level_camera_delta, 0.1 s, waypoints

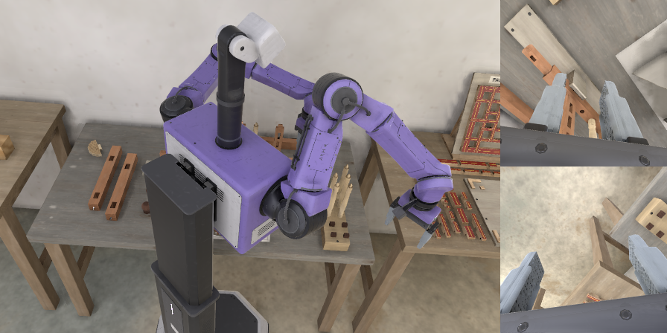R 495 886 688, 0 100 0, -68 0 73, 94. L 270 972 1143, -1 100 -1, -76 -1 -65, 38. Base. Camera 1276, 5 69 72, 100 -7 0

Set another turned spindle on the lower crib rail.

R500500500500500500500 L570523455500549499500 B501500500
